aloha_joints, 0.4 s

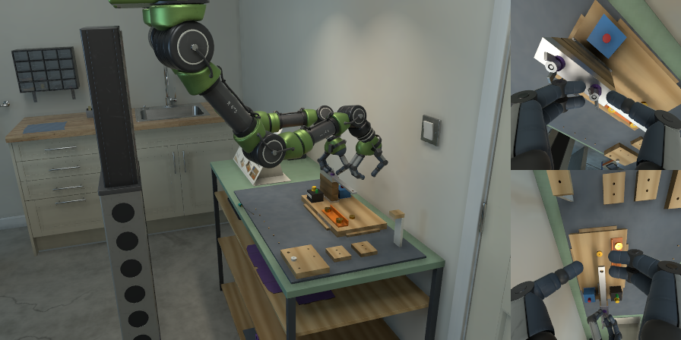R joints -16 31 73 -11 -65 -163, 699 -63 225, 0 0 -100, -100 0 0, 32, tips 0 -25 129, 12 24 130, -12 24 130. L joints 2 33 58 32 -73 117, 693 196 152, -4 6 -100, 55 -83 -7, 27, tips 0 22 130, 12 -21 130, -12 -21 130. Torso joints 804. Base. Camera -46 -1343 778, 24 91 -34, 96 -27 -3
[0.036, 0.582, 1.004, 0.555, -1.274, 2.037, 0.21, 0.000, 0.022, 0.130, 0.012, -0.021, 0.130, -0.012, -0.021, 0.130, -0.280, 0.541, 1.273, -0.196, -1.140, -2.843, 0.25, 0.000, -0.025, 0.129, 0.012, 0.024, 0.130, -0.012, 0.024, 0.130, 0.804, 0.000, 0.000, 0.000]

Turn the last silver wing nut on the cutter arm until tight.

[0.028, 0.559, 1.098, 0.506, -1.281, 2.162, 0.21, 0.000, 0.022, 0.130, 0.012, -0.022, 0.130, -0.012, -0.022, 0.131, -0.280, 0.541, 1.273, -0.196, -1.140, -2.843, 0.26, 0.000, -0.025, 0.129, 0.012, 0.024, 0.131, -0.012, 0.024, 0.130, 0.804, 0.000, 0.000, 0.000]
